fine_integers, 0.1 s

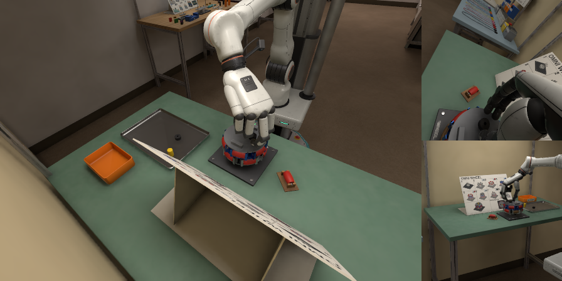R 631 87 132, 0 0 -100, 53 85 0, 31, tips 21 40 177, 34 93 178, 9 93 178, -14 58 94, -30 56 84. Camera 1068 231 555, -59 -40 -71, -52 85 -5
63080,8724,13201,-8633,-30176,27,3148,2116,3994,17682,3353,9277,17812,878,9268,17808,-1392,5759,9402,-3042,5553,8430

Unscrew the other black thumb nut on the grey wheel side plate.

62248,8762,12198,-10455,-29582,36,2569,2115,4494,17582,3354,9096,17811,878,9068,17708,-1399,5770,9386,-2997,5544,8405
